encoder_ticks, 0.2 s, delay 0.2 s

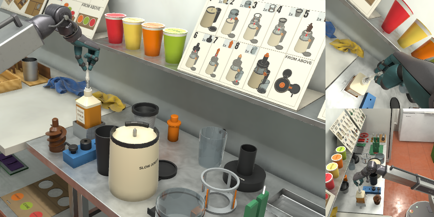R joints 9 114 233 -1 -77 2, 805 -103 280, 0 0 -100, 98 -18 1, 3, tips 15 40 122, 24 60 122, 6 56 122, -8 30 67, -17 31 59. Torso joints 457. Base. Camera -112 -1040 711, 77 49 -41, 56 -83 6
2147,3348,233,2036,1172,2066,3,15,40,122,24,60,122,6,56,122,-8,30,67,-17,31,59,457,0,0,2048

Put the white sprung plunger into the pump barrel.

2146,3343,231,2035,1177,2066,0,15,44,120,23,56,121,6,54,122,-9,30,66,-16,31,60,457,0,0,2048
